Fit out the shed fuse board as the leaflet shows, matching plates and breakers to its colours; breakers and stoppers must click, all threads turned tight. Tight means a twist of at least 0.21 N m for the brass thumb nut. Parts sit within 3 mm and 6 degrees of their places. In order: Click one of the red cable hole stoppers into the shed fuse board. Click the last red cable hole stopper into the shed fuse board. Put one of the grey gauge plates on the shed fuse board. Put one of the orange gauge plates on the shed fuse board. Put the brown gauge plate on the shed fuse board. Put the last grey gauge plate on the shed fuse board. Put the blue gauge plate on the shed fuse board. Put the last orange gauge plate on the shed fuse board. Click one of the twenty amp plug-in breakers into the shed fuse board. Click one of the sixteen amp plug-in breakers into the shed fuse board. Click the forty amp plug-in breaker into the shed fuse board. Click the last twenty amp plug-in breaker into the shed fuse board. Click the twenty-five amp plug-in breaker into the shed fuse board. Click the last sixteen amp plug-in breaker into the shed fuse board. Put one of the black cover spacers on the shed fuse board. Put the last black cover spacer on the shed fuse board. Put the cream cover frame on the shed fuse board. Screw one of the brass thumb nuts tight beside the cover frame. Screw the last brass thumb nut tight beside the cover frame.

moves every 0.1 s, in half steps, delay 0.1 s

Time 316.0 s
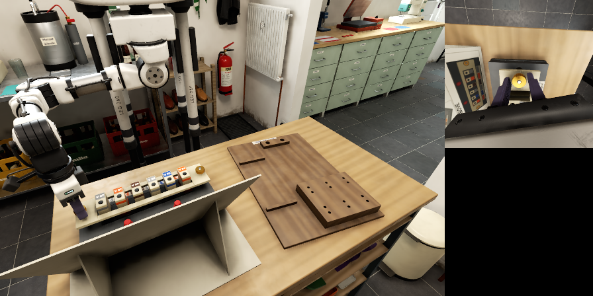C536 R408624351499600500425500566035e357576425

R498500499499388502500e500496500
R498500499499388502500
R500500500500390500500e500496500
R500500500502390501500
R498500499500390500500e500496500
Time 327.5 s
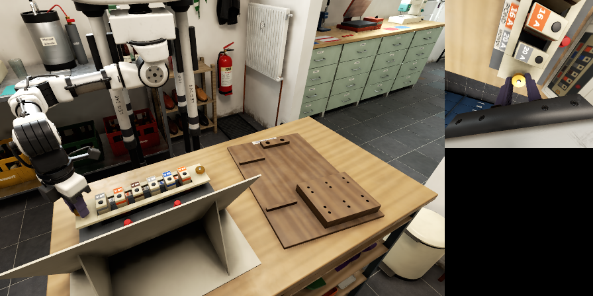C536 R408624351499600500583501445026e357574425

R500500500500610500500
R500500500500610500500e500498500
R500500500500612500500
R500500500498612499500
R500500500498610499500e499504502
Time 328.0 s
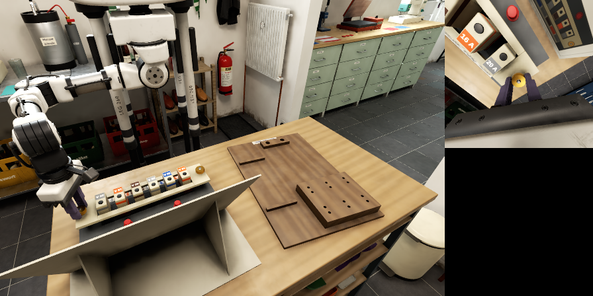C536 R408624351499600500484500401026e357575425

R501500498498610499500
R501500498498612499500e500498500
R501500498498612499500
R501500498498610499500e500498500
R501500498498610499500
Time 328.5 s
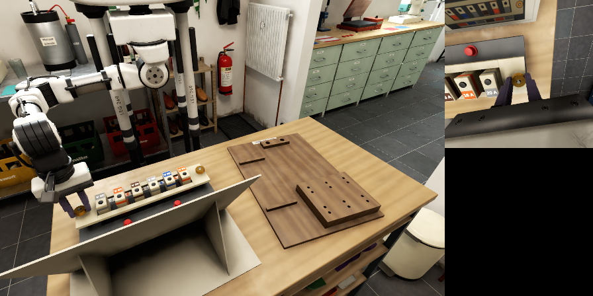C536 R408624352499600500411499454026e357575425

R501500498498612499500
R501500498498612499500e499504502
R501500498498610499500
R501500498500610500500e500502500
R499500498500612500500
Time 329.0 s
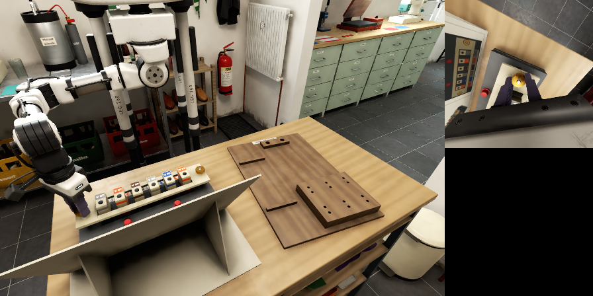C536 R408624351499600500415499553026e357576425

R499500498500612500500e500502500
R499500498500612500500
R499500498500612500500e500502500
R499500498500610500500
R499500498500610500500e500502500
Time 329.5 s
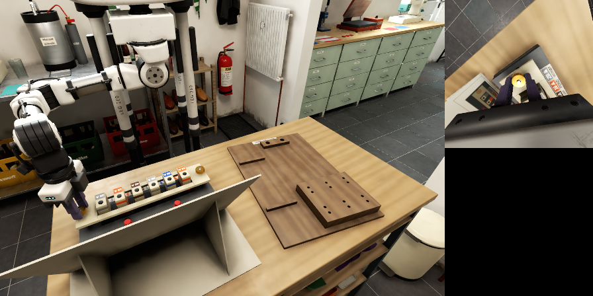C536 R408625351499600500503500600026e357577425

R498500499500604500500
R498500499500566500500
R498500499500524500500
hold
hold
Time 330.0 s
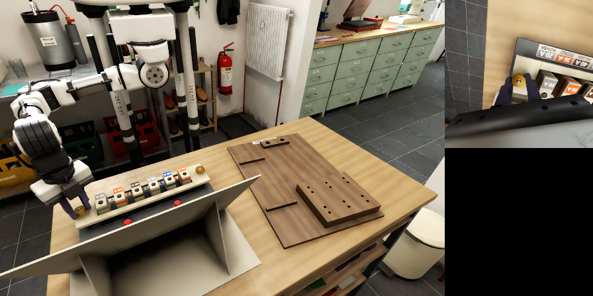C536 R408625351499600500559501581026e357578425

R498500499500500500510
R498500499500500500509
hold
hold
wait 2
R502500501500492500500
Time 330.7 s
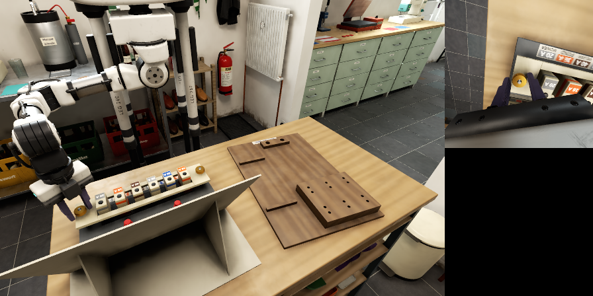C536 R408625351499600500559501581035e357578425

R502502501500456500500e501494498
R500502500500418500500
R500500500500400500500e497492503
R500498500500398500500
R499498502499398502500e500494500
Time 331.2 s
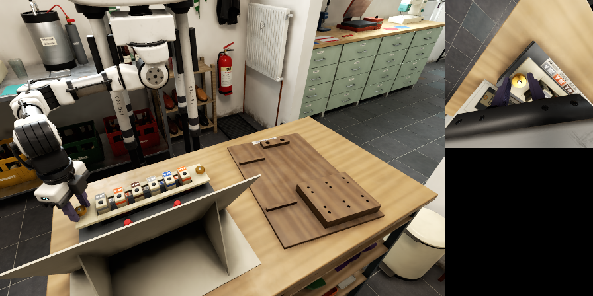C536 R408625351499600500503500600035e357577425

R500500500500398500500
R500502500500396500500e500494500
R500502500500396500500
R499498502500398500500
R499498502500398500500e500494500
